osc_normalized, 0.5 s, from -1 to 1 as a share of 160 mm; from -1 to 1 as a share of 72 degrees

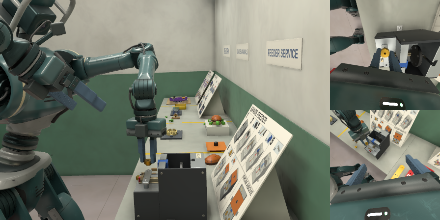R 343 -336 1161, 51 54 -67, 78 -63 8, 110. L 412 -50 945, 0 0 -100, 97 -22 0, 23. Base. Camera 606 -964 1263, -15 97 -18, 99 14 -4

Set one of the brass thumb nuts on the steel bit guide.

[0.000, 0.000, 0.000, 0.000, 0.000, 0.000, -1.00, -0.003, 0.005, -0.067, 0.000, 0.000, 0.000, 1.00, 0.000, 0.000, 0.000]
